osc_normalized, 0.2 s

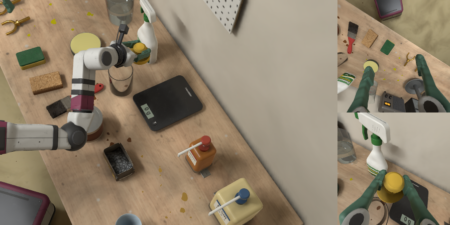R 574 -524 205, 75 -39 -53, -45 -89 1, 36. L 524 -50 306, 0 0 -100, 0 100 0, 100. Camera -233 -761 1293, 48 7 -87, 26 -96 7

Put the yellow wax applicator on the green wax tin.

[0.098, 0.290, 0.004, -0.003, 0.001, 0.106, 0.46, 0.000, 0.000, 0.000, 0.000, 0.000, 0.000, -1.00]
